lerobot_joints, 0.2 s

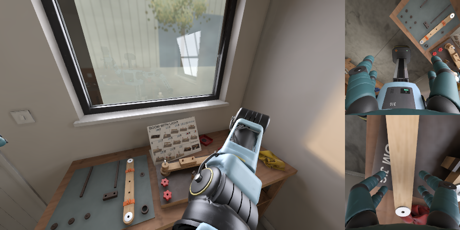R joints 38 110 -122 71 -12 35 119, 12 -701 872, 0 0 -100, 88 -48 0, 66, tips 19 -42 131, 19 41 131, -19 42 131, -19 -42 131. L joints 139 -9 -109 35 -40 115 -43, 447 -22 1402, 0 0 -100, 0 -100 0, 112, tips 19 66 131, 19 -66 131, -19 -66 131, -19 66 131. Torso joints 793. Base. Camera 94 -85 1525, 41 -80 -44, -89 -46 0
{"right_j1.pos": 38.0, "right_j2.pos": 109.7, "right_j3.pos": -122.0, "right_j4.pos": 71.1, "right_j5.pos": -12.4, "right_j6.pos": 35.2, "right_j7.pos": 118.5, "right_grip.pos": 59, "right_thumb_x.pos": 18.7, "right_thumb_y.pos": -41.5, "right_thumb_z.pos": 131.2, "right_index_x.pos": 18.6, "right_index_y.pos": 40.7, "right_index_z.pos": 130.8, "right_middle_x.pos": -18.6, "right_middle_y.pos": 42.1, "right_middle_z.pos": 131.0, "right_ring_x.pos": -18.6, "right_ring_y.pos": -41.9, "right_ring_z.pos": 131.1, "left_j1.pos": 139.0, "left_j2.pos": -9.3, "left_j3.pos": -109.3, "left_j4.pos": 35.1, "left_j5.pos": -39.6, "left_j6.pos": 114.8, "left_j7.pos": -42.7, "left_grip.pos": 100, "left_thumb_x.pos": 18.6, "left_thumb_y.pos": 66.1, "left_thumb_z.pos": 131.0, "left_index_x.pos": 18.6, "left_index_y.pos": -66.1, "left_index_z.pos": 131.0, "left_middle_x.pos": -18.6, "left_middle_y.pos": -66.1, "left_middle_z.pos": 131.0, "left_ring_x.pos": -18.6, "left_ring_y.pos": 66.1, "left_ring_z.pos": 131.0, "t1.pos": 793.4, "forward.pos": 0.0, "left.pos": 0.0, "turn_left.pos": 0.0}

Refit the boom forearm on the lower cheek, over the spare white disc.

{"right_j1.pos": 39.6, "right_j2.pos": 107.4, "right_j3.pos": -124.6, "right_j4.pos": 69.4, "right_j5.pos": -10.4, "right_j6.pos": 34.5, "right_j7.pos": 117.4, "right_grip.pos": 51, "right_thumb_x.pos": 18.7, "right_thumb_y.pos": -36.5, "right_thumb_z.pos": 131.2, "right_index_x.pos": 18.6, "right_index_y.pos": 35.7, "right_index_z.pos": 130.8, "right_middle_x.pos": -18.6, "right_middle_y.pos": 37.1, "right_middle_z.pos": 131.0, "right_ring_x.pos": -18.6, "right_ring_y.pos": -36.9, "right_ring_z.pos": 131.1, "left_j1.pos": 139.0, "left_j2.pos": -9.3, "left_j3.pos": -109.3, "left_j4.pos": 35.1, "left_j5.pos": -39.6, "left_j6.pos": 114.8, "left_j7.pos": -42.7, "left_grip.pos": 100, "left_thumb_x.pos": 18.6, "left_thumb_y.pos": 66.1, "left_thumb_z.pos": 131.0, "left_index_x.pos": 18.6, "left_index_y.pos": -66.1, "left_index_z.pos": 131.0, "left_middle_x.pos": -18.6, "left_middle_y.pos": -66.1, "left_middle_z.pos": 131.0, "left_ring_x.pos": -18.6, "left_ring_y.pos": 66.1, "left_ring_z.pos": 131.0, "t1.pos": 793.4, "forward.pos": -0.1, "left.pos": 0.0, "turn_left.pos": 0.0}
